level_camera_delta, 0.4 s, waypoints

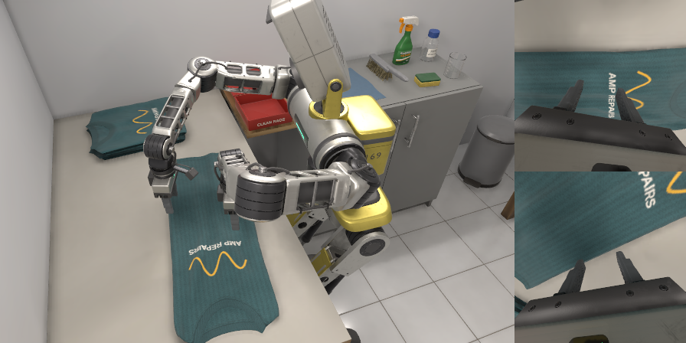R -259 874 820, 1 100 2, -4 2 -100, 58. L -65 874 758, 2 100 1, -5 1 -100, 59. Base. Camera 1748, -1 68 73, 100 1 0

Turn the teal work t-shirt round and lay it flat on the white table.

R516511452497472501504 L529510556499471501500
